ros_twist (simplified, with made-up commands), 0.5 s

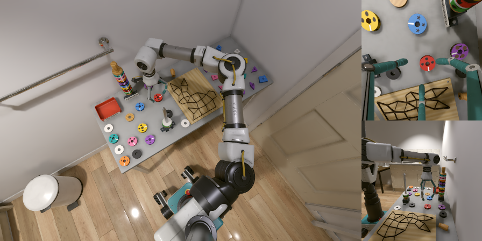R 639 -251 850, -1 -1 -100, 57 -82 0, 78, tips 0 -45 199, 39 23 200, -39 23 199. Camera 164 -44 1721, 27 -23 -93, -64 -77 0

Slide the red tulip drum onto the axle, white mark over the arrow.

twist: {linear: {x: 0.001, y: -0.002, z: -0.030}, angular: {x: 0.00, y: 0.00, z: 0.00}}
gripper: {position: 0.078}
thumb: {thumb_x: 0.000, thumb_y: 0.000, thumb_z: 0.000}
index: {index_x: 0.000, index_y: 0.000, index_z: 0.000}
middle: {middle_x: 0.000, middle_y: 0.000, middle_z: 0.000}
